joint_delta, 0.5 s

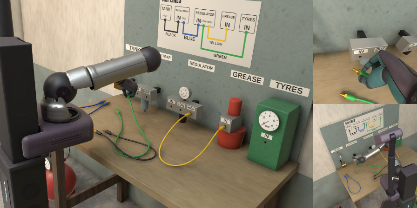R joints 13 75 73 103 55 -73 -42, 563 286 110, 20 37 -91, 88 -48 0, 3, tips 17 33 125, 16 59 125, 6 44 64, -10 41 57, -21 41 52. Torso joints 705. Base. Camera -359 -1001 684, 61 70 -36, 77 -64 6

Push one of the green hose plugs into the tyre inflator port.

R699439540597548496491497t501511496i502489496m500501499r499502499l500501499 B500500500
